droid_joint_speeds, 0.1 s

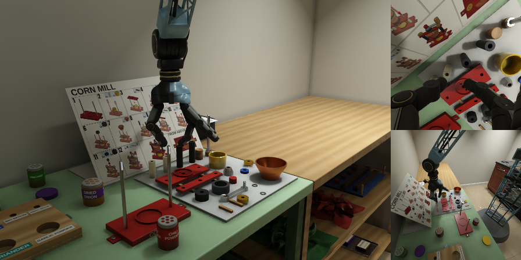R joints 13 72 -23 74 34 42 105, 765 -352 109, -1 1 -100, -89 -45 1, 30, tips 0 -28 175, 30 122 159, 0 25 178, -30 122 159. Torso joints 810. Camera 320 546 431, 37 -89 -28, -92 -38 -1

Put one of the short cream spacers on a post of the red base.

[0.00, 0.14, 0.02, -0.19, -0.03, 0.04, -0.02, 0.79, 0.000, 0.000, 0.000, 0.000, 0.000, 0.000, 0.000, 0.000, 0.000, 0.000, 0.000, 0.000, 0.001]
